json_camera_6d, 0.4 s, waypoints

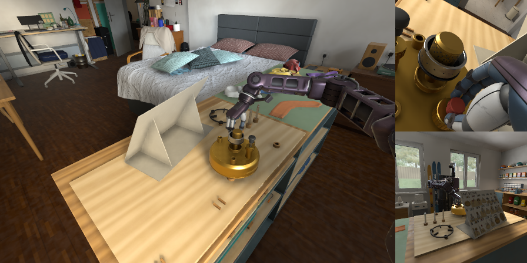R 154 0 761, 9 89 44, -90 26 -36, 15, tips 13 25 104, 20 54 105, 5 52 105, -8 34 55, -18 32 50. Base. Camera 573, -1 -82 -58
{"arm": {"position": [0.154, 0.000, 0.761], "rotation": [0.435, 0.364, -0.823, -0.896, 0.263, -0.357], "gripper": 0.015, "thumb": [0.013, 0.025, 0.104], "index": [0.020, 0.054, 0.105], "middle": [0.005, 0.052, 0.105], "ring": [-0.008, 0.034, 0.055], "little": [-0.018, 0.032, 0.050]}, "base": [0.000, 0.000, 0.000]}

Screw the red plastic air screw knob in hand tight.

{"arm": {"position": [0.155, 0.000, 0.760], "rotation": [0.286, 0.397, -0.872, -0.956, 0.177, -0.234], "gripper": 0.000, "thumb": [0.016, 0.053, 0.092], "index": [0.018, 0.038, 0.100], "middle": [0.005, 0.039, 0.098], "ring": [-0.009, 0.034, 0.051], "little": [-0.017, 0.034, 0.046]}, "base": [0.000, 0.000, 0.000]}
